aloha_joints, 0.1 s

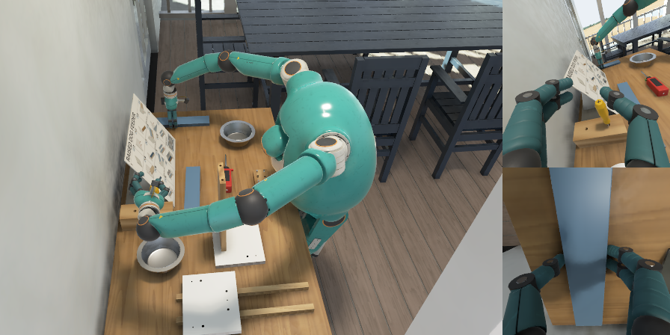R joints 76 61 -98 39 -63 63 79, 537 -529 18, 0 -1 -100, 0 100 -1, 58, tips 0 -39 146, 12 36 147, -12 36 147. L joints 93 62 -103 63 20 69 135, 585 157 299, 7 -98 -16, -92 0 -39, 40, tips 0 29 145, 12 -27 146, -12 -28 146. Torso joints 474. Base. Camera 414 1165 1283, -11 -72 -68, -99 12 4
[1.623, 1.080, -1.805, 1.098, 0.353, 1.203, 2.349, 0.31, 0.000, 0.029, 0.145, 0.012, -0.027, 0.146, -0.012, -0.028, 0.146, 1.328, 1.061, -1.704, 0.685, -1.105, 1.107, 1.378, 0.46, 0.000, -0.039, 0.146, 0.012, 0.036, 0.147, -0.012, 0.036, 0.147, 0.474, 0.000, 0.000, 0.000]

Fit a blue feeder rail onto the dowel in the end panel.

[1.623, 1.081, -1.805, 1.098, 0.353, 1.204, 2.349, 0.31, 0.000, 0.029, 0.145, 0.012, -0.027, 0.146, -0.012, -0.027, 0.146, 1.328, 1.062, -1.704, 0.686, -1.105, 1.106, 1.378, 0.30, 0.000, 0.005, 0.128, 0.012, 0.004, 0.137, -0.012, 0.003, 0.136, 0.474, 0.000, 0.000, 0.000]
